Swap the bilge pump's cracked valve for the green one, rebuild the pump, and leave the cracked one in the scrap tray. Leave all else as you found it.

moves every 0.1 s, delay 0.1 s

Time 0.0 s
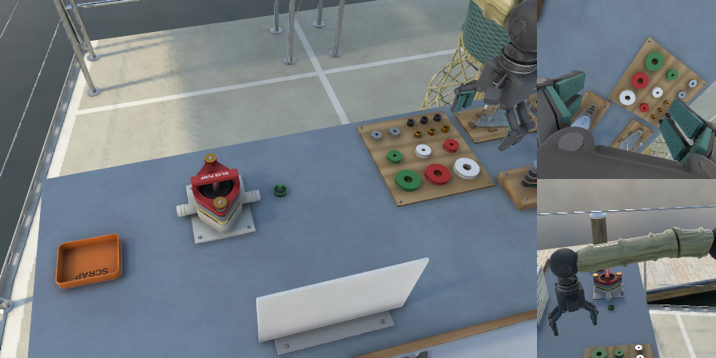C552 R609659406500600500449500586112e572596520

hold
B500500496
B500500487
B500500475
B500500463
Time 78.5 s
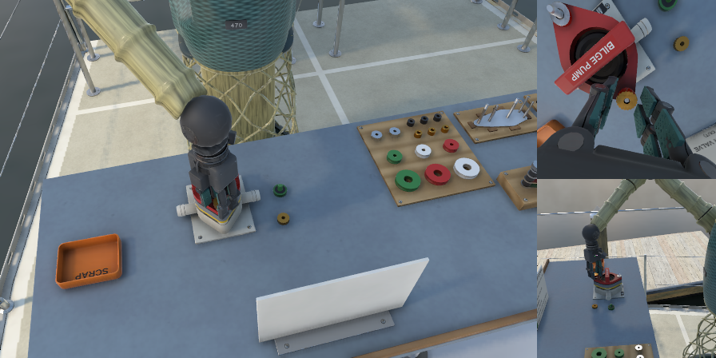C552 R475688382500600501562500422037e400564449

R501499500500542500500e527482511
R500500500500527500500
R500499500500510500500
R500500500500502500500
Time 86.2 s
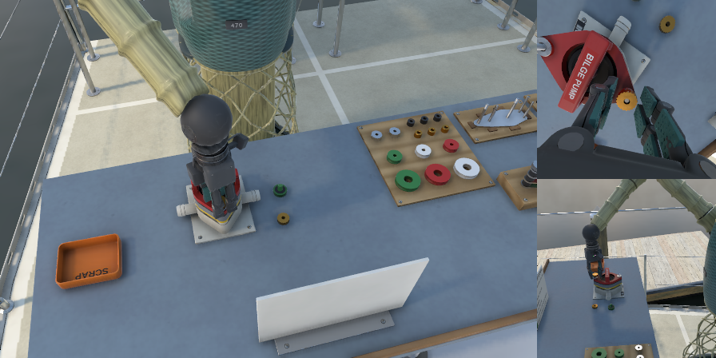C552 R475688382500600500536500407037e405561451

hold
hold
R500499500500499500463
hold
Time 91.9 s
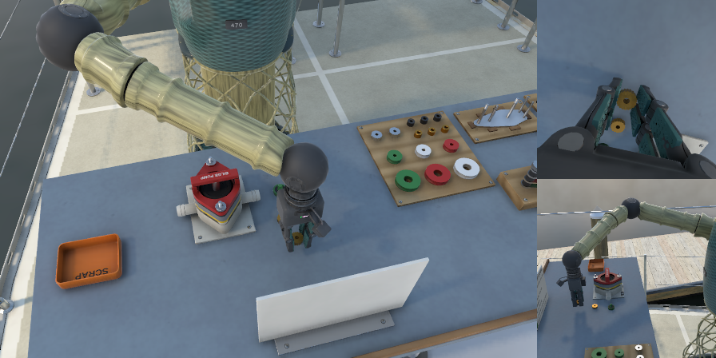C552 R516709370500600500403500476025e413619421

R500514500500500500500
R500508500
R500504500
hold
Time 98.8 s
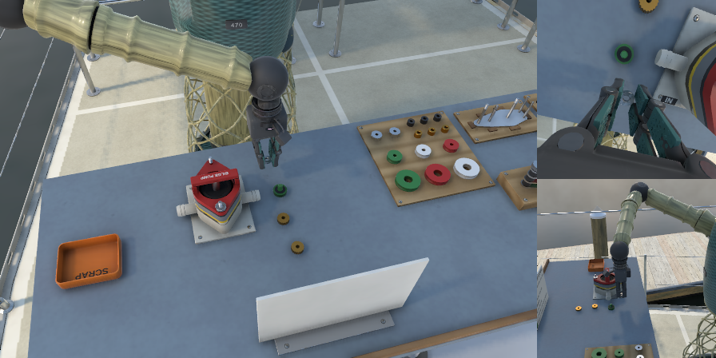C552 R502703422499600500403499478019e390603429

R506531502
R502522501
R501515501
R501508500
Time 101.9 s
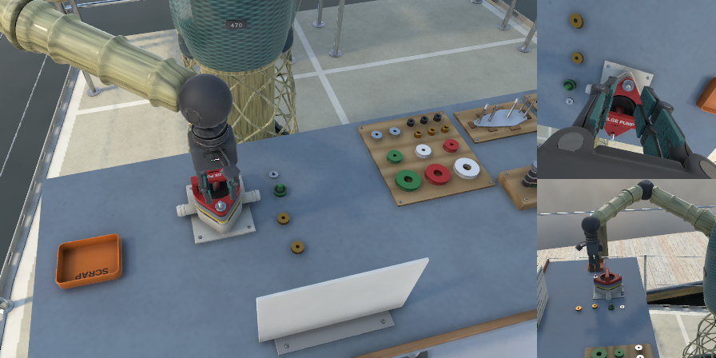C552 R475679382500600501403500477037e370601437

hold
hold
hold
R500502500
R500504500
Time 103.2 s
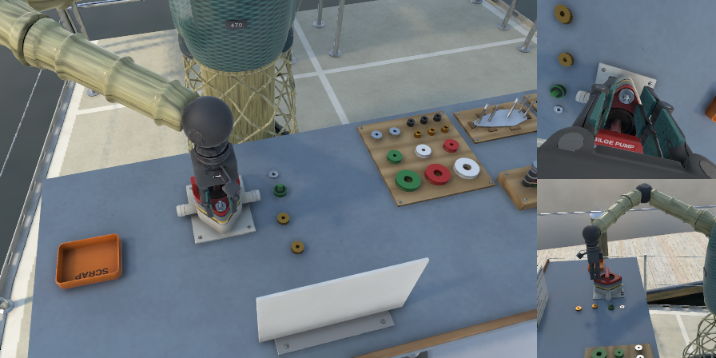C552 R475690382500600500403500477037e371606435

hold
R500500501500500500463
hold
hold
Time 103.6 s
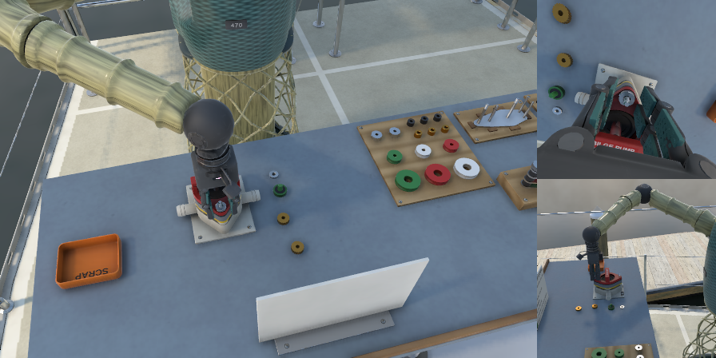C552 R475691382500600500403500477032e371606435

hold
hold
hold
R500498500
R500495500
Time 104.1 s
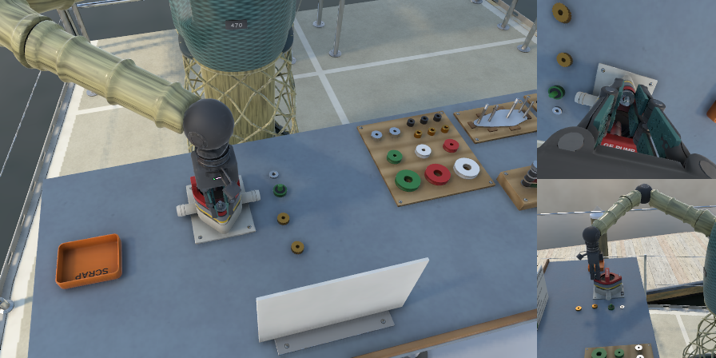C552 R475691382500600500403500477019e371606435

R501488500
R501482500
R504477502500502500500
R510476505500505500500
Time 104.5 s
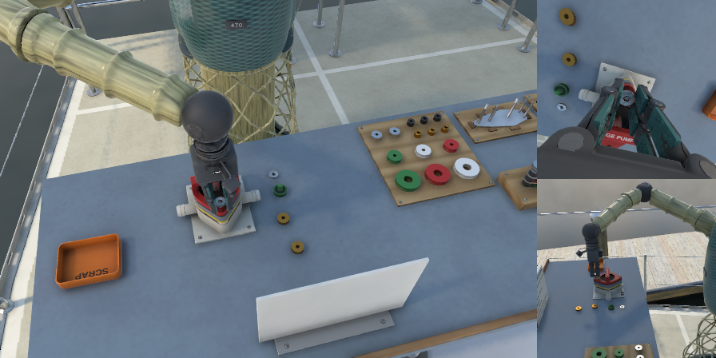C552 R476684382500600500402500478019e371603436

R523483510500510500500
R536494515500515500500
R547504519500520500500
R551510521500522500500
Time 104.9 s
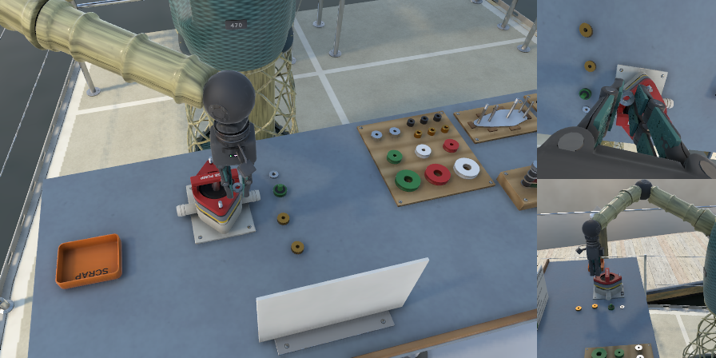C552 R490680388500600500400500500019e382598434

R552517522500522500500
R551522521500522500500
R548528520500521500500
R545533518499520499500
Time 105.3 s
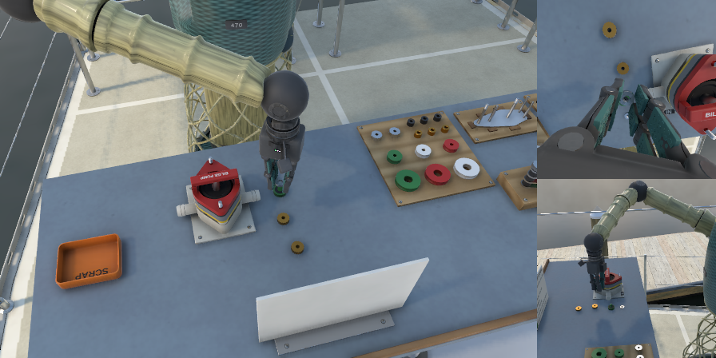C552 R512689397499600501405499532019e402597429

R538539516499517499500
R529541513500513499500
R519538508500508499500
R510533504500505499500
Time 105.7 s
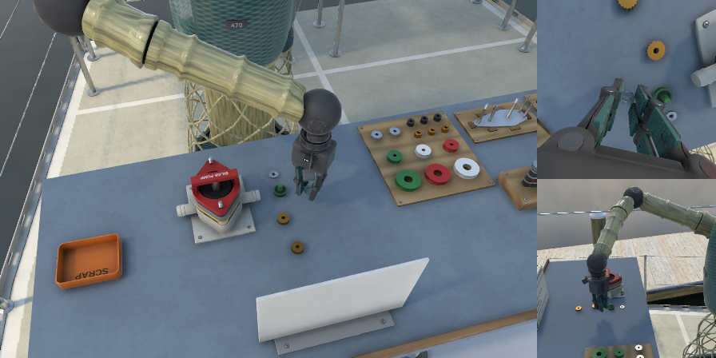C552 R526707402499600500414499551019e417603425

R504523501
R500516500
R499509500
R499504501
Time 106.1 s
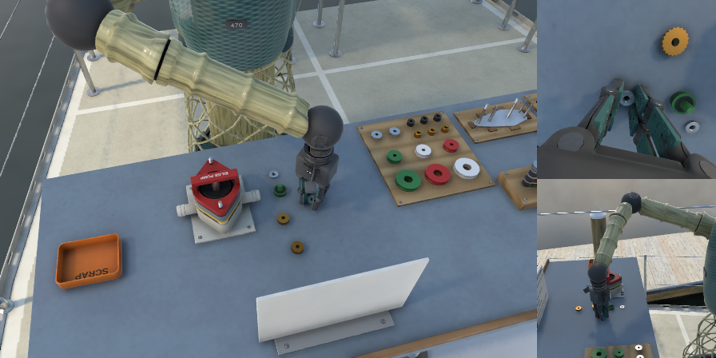C552 R527715403500600500415500553019e419608424

R500501500
R500501500
hold
hold
R500501500500500500513
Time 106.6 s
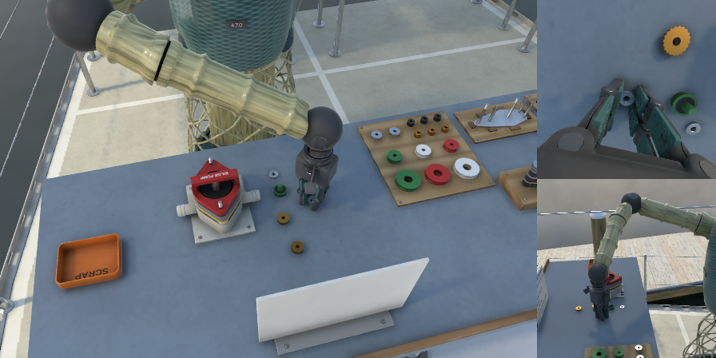C552 R527715403500600500415500553019e419608424

hold
hold
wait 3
R500500500
R500497500
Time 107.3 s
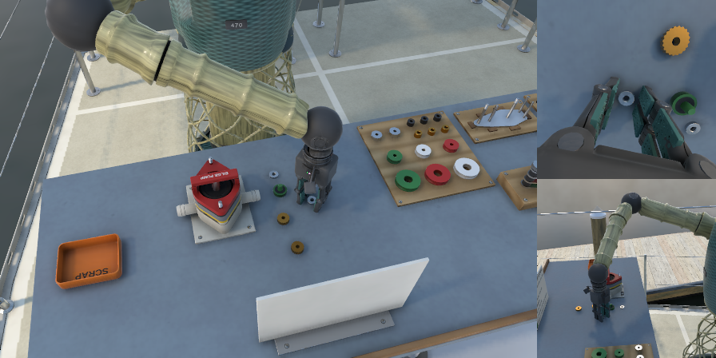C552 R527714403500600500415500553033e419608424

R500489500
R499480500
R495470500500502500500
R489462499500505500500
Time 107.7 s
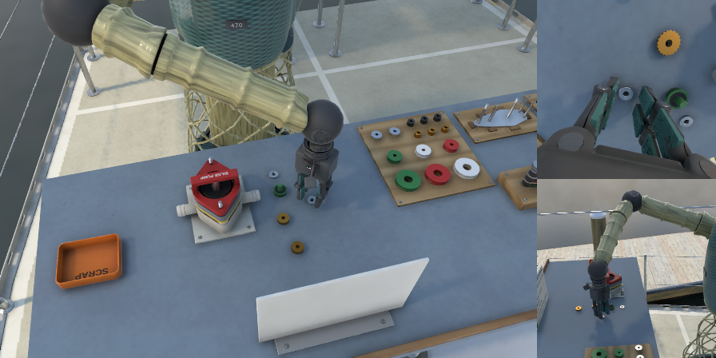C552 R526706403500600500416500554033e417603425

R479456498500508500500
R471456497500512500506
R463460496500515501500
R458464496501517501500
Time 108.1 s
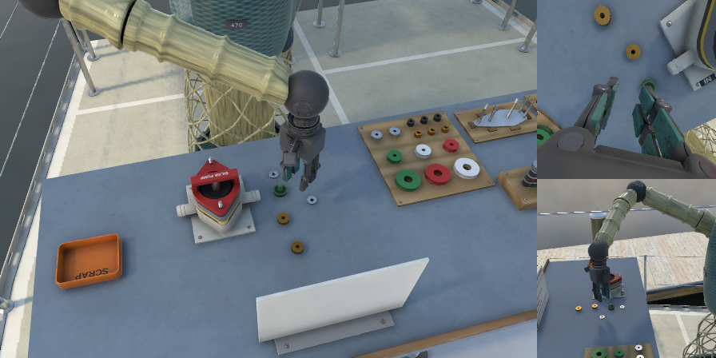C552 R514688401500600500426500567039e403592431

R453468495501519500500
R451474495500520500506
R449479494500521501500
R449483495501521501500
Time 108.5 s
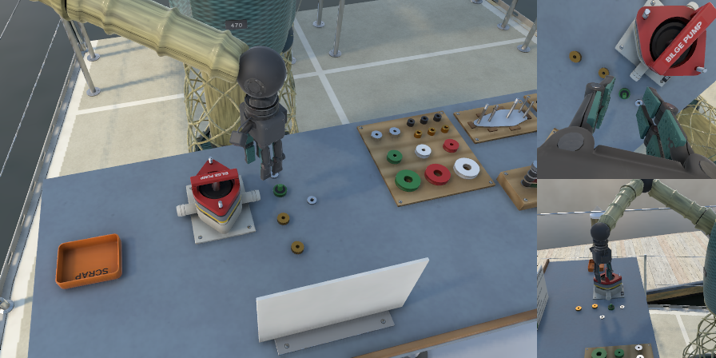C552 R493676399500600500449501586045e384584439

R451490495501520500500
R457496495500518500500
R469503496500513501500
R481508498500508501500
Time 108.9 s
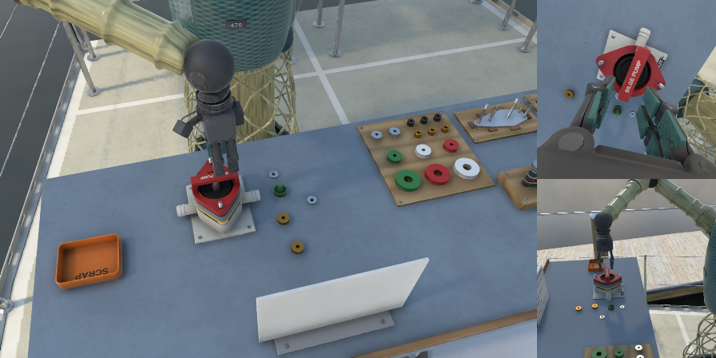C552 R474673398501600500473500596045e369583447

R491508499500504501500
R497505500
hold
hold
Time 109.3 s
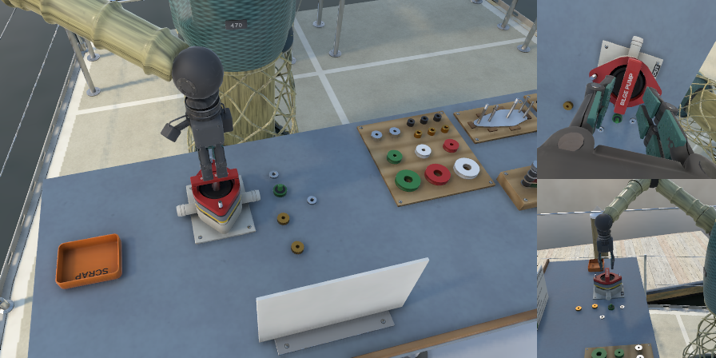C552 R471676397500600500477500597045e367583447

hold
hold
R500501500
R500504500
R500509500
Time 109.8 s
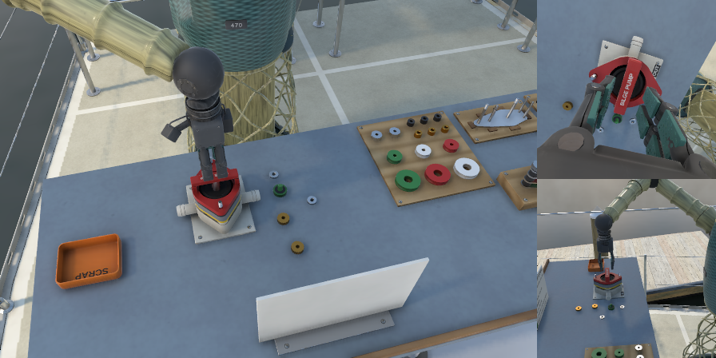C552 R471677397500600500477500597045e367584447

R500514500
R500517500500501500500
R500518500
R500514500
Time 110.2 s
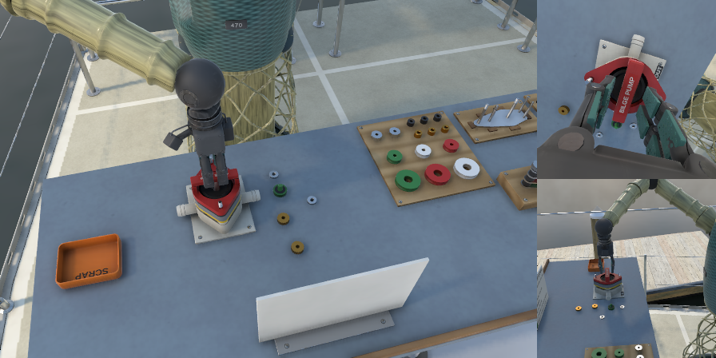C552 R471684397500600500478500597045e368586445

R500510500
R500506500
R500504500
hold
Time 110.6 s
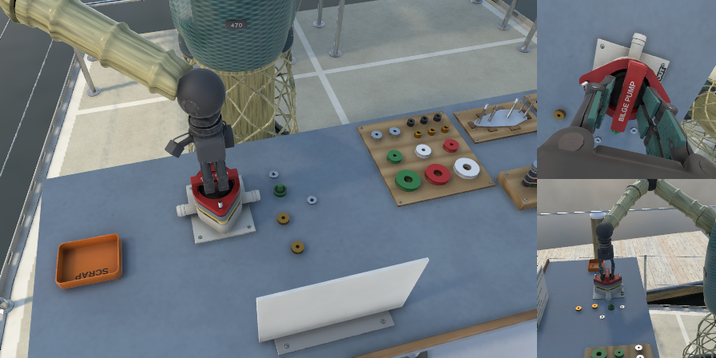C552 R471687397500600500478500597045e368588444

hold
R500499500500500500460
R500499500500500500460
R501500500500500500460
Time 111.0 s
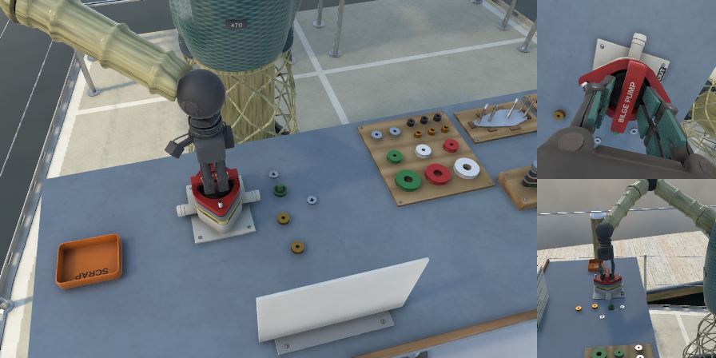C552 R471687397500600500477500597033e368588444

R501500500500500500467
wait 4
R500498500
R500495500
R500488501
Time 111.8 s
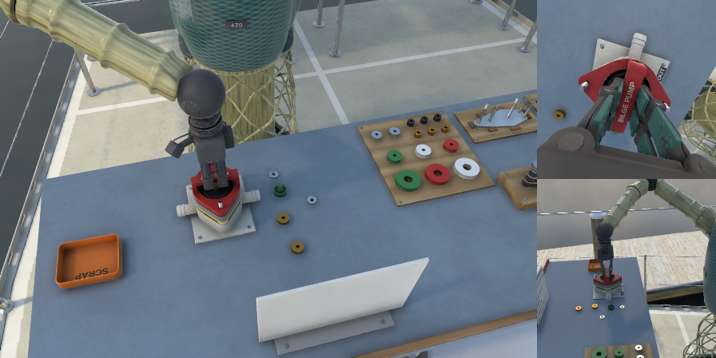C552 R471687397500600500477500597021e368587444

R500481501
R501474500
R502471497500498500500
R506471487500492500500
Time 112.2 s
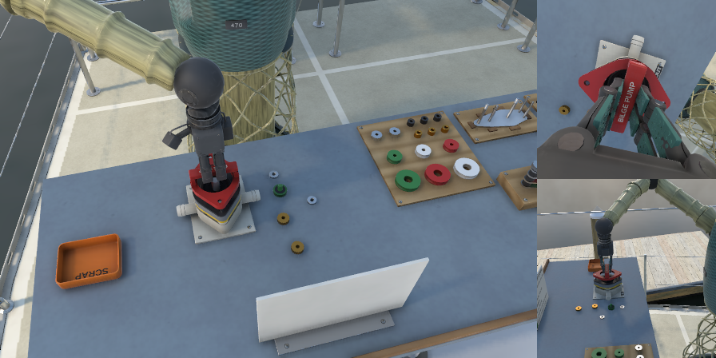C552 R471678397500600500477500597021e367584447

R512475474501485501500
R519485460500478501500
R523495451500473500500
R524509449500471500500
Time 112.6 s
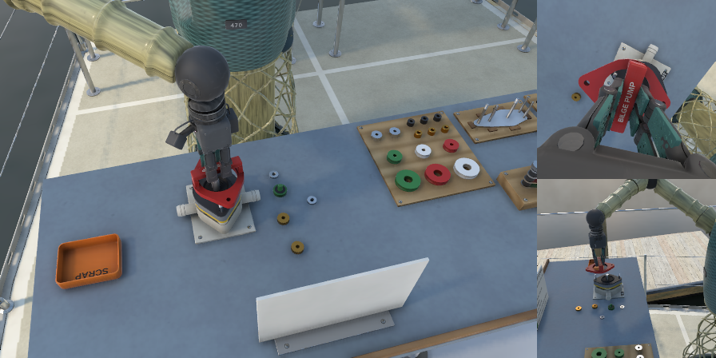C552 R477669384500600501452499588021e377587440

R522521452499472500500
R519536459498476499500
R516545466499480499500
R511552476499486500500
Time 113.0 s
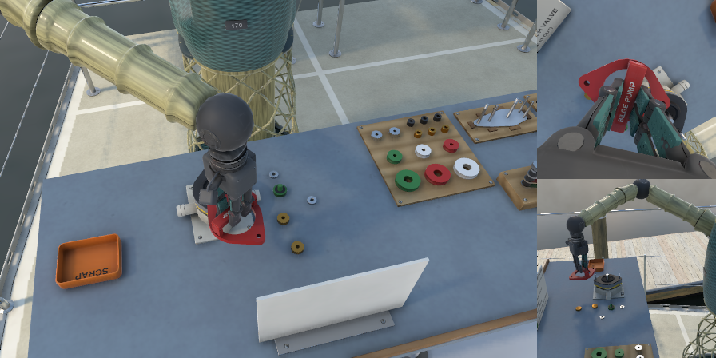C552 R486680364500600501422499563021e390601430

R507552485499492500500
R504545493499495500500
R501536497
R500526499
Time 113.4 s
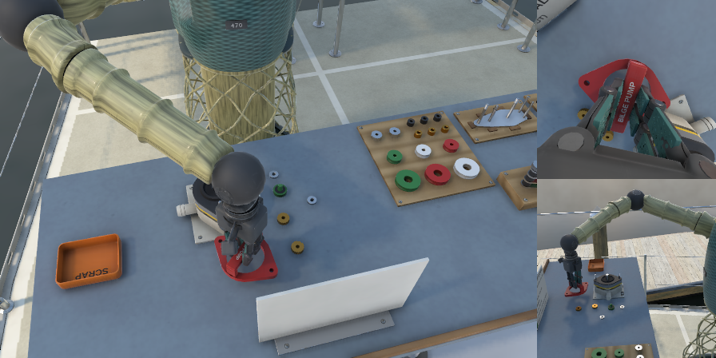C552 R489701358499600501415499553021e395612425

R500517500
R500509501
R500504501
hold
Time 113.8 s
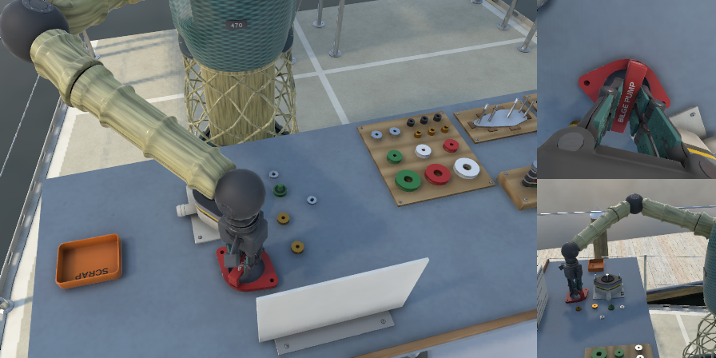C552 R489708358500600501415499553021e395615425

R500500500
hold
hold
R500500500500500500515
hold
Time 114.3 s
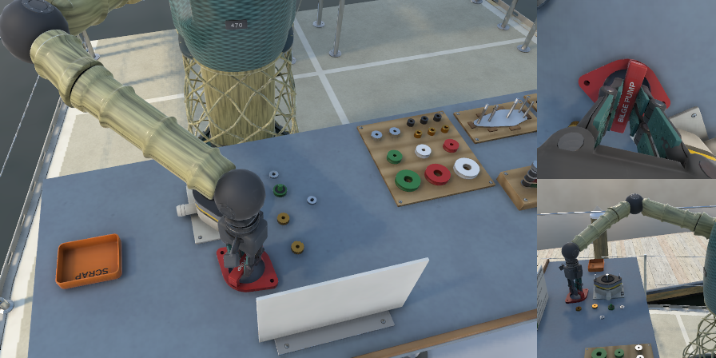C552 R489708357500600500415500553021e395615425

hold
hold
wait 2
R500499501
R501496501
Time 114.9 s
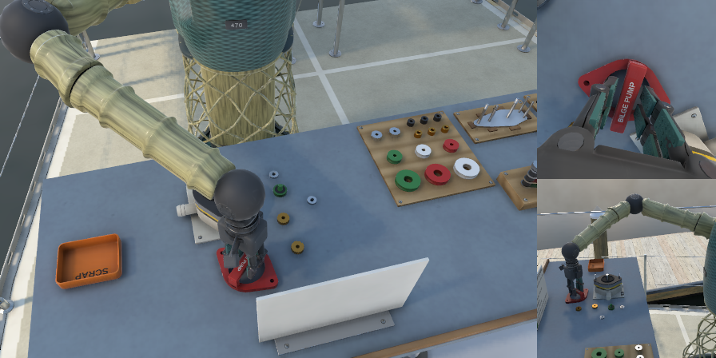C552 R488708357500600500415500553036e395615425

R501489500
R500481500
R499471503500498500500
R497463508500496500515
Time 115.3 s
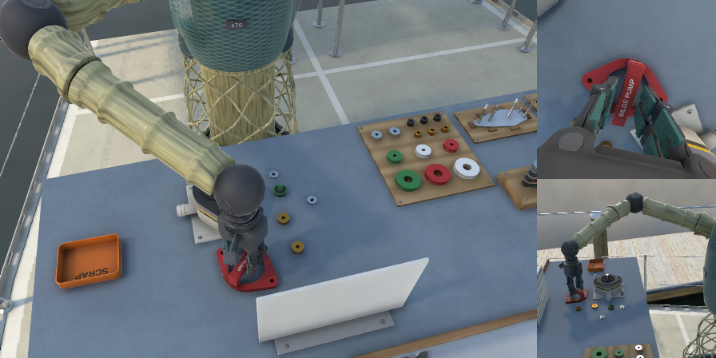C552 R488702358500600500415500553036e394611426

R493459516500491500500
R489463526500485500535
R483472537500479500500
R480481545500475501524e464484517
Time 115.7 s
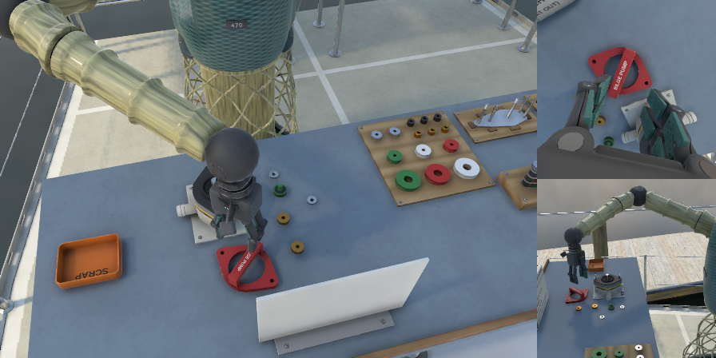C552 R485686366500600499407500537072e383602431

R478493548501473501500e464491516
R479502548501472500525
R481511544501475500500
R484515537501479501509
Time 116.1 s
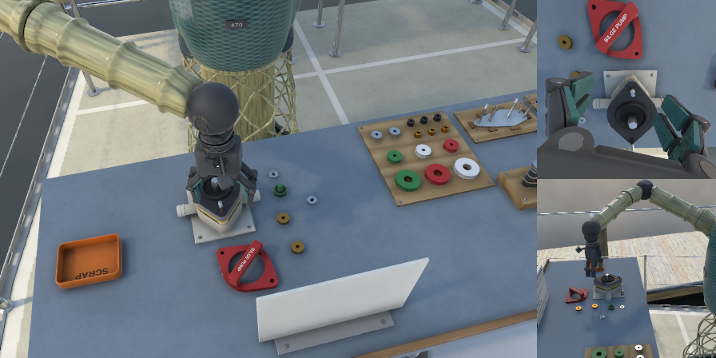C552 R476683387500600499400500497107e368600438

R489517526501485501500
R494516515501491500500
R497511507
R499506502501499500500
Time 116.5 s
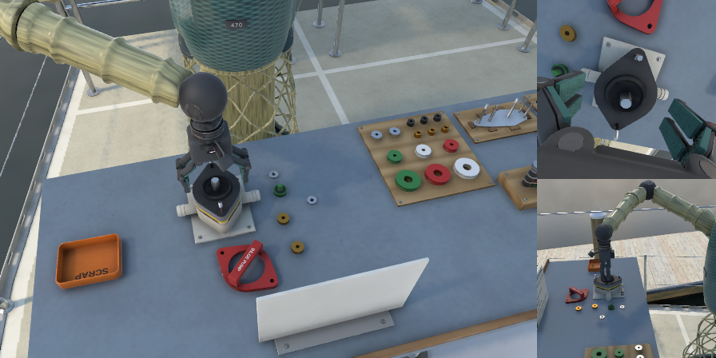C552 R471690397500600499403500477112e363603440

hold
hold
hold
R500500501
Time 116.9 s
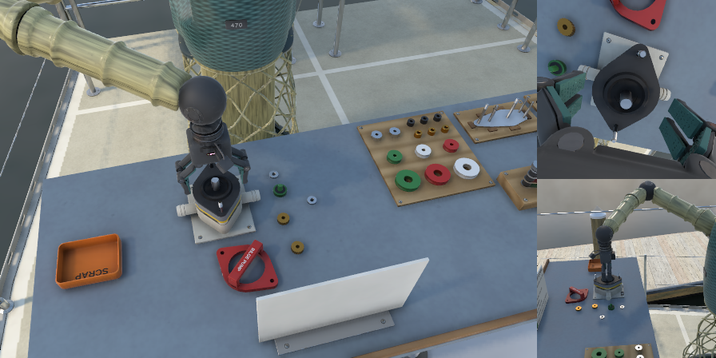C552 R471691397500600500403500477112e363604440

hold
R500501500
R500504500
R500509500
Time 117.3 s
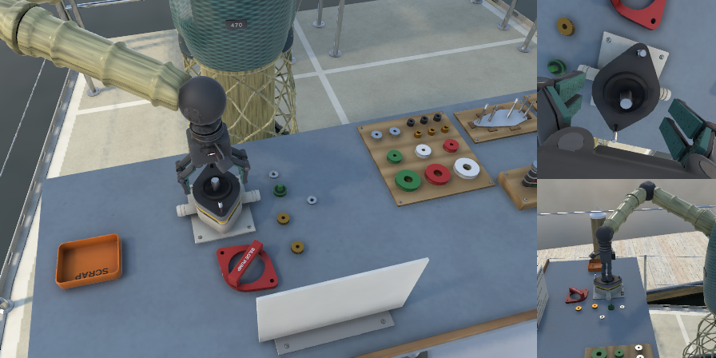C552 R471692397500600500403500477112e363604440

R501514501
R501517501
R500517500
R500514500
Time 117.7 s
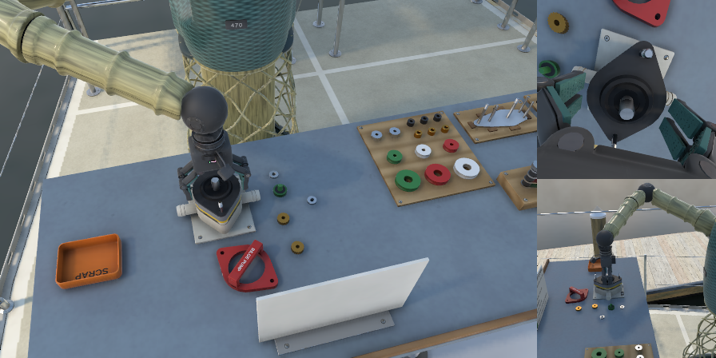C552 R471699397500600500403500477112e363607438

R500511500
R500507500
R501503500
hold
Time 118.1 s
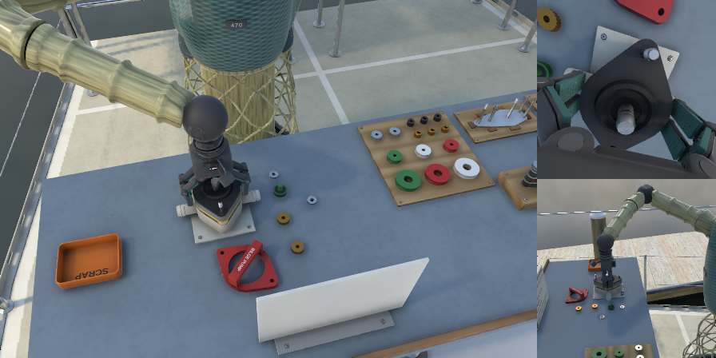C552 R471702397500600500403500477112e364608437

R500500501
R500500501500500500460
R500499500500500500460
R500499500500500500460
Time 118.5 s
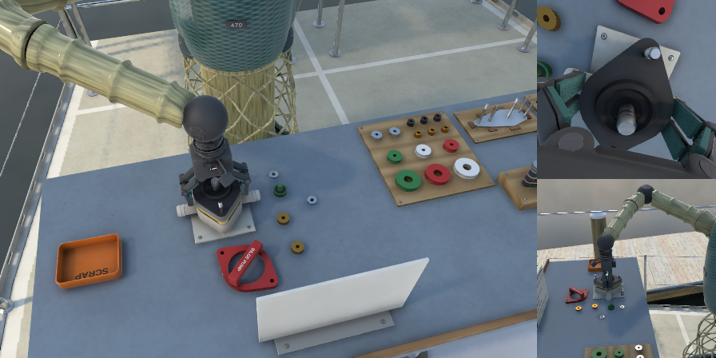C552 R471702397500600500403500477106e364608437

R500500500500500500490
R500500500500500500490
R500500500500500500490
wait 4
R500498500
R500495500
R500488500
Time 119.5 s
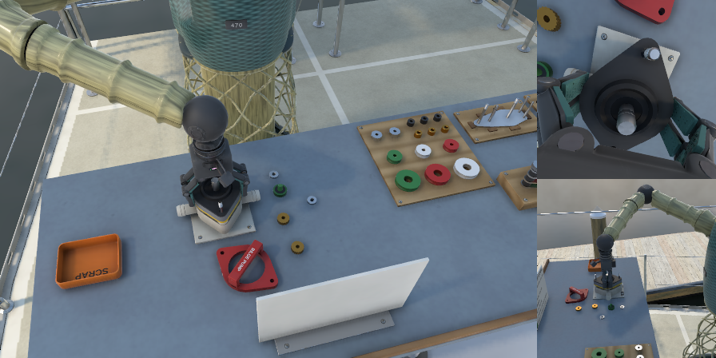C552 R471702397500600500403500477106e363608438

R500481500
R500475500
R500471500
R500470500
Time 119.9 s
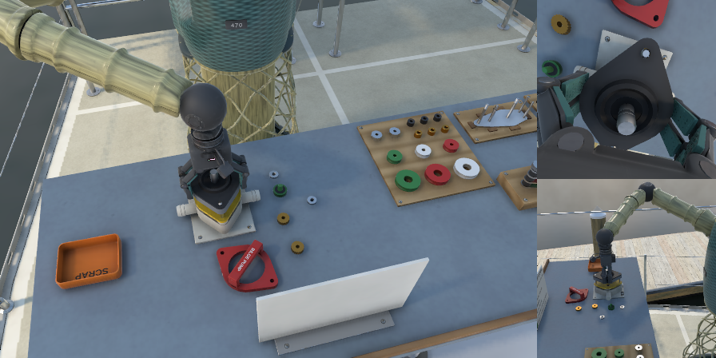C552 R471692397500600500403500477106e363604440

R499472498
R493477487
R486484474
R480496463
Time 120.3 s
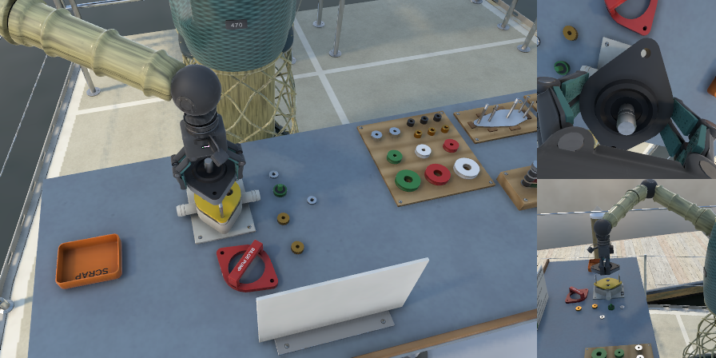C552 R468682391500600500403500477106e361601442

R476506456
R475514453
R475521453
R477530457
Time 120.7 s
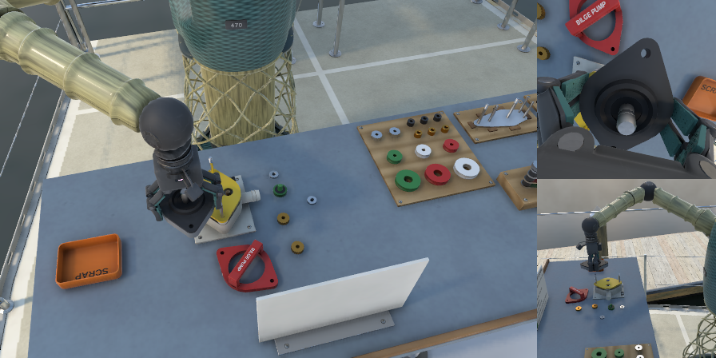C552 R457688372500600501403501477106e360607440

R479536461
R483542468499500501500
R488544477
R494539487
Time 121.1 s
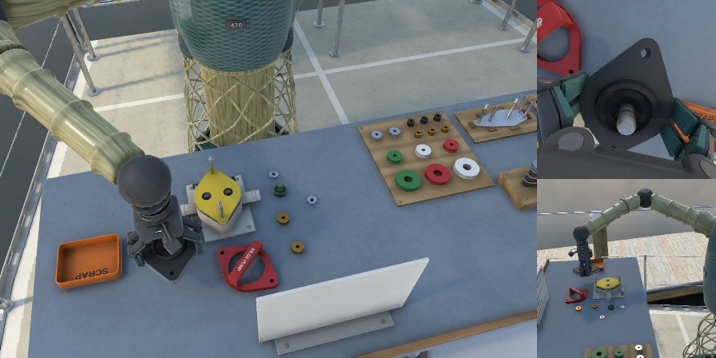C552 R449705357500600501403500477106e363617435

R497532494
R500522499
R500515500
R501508500
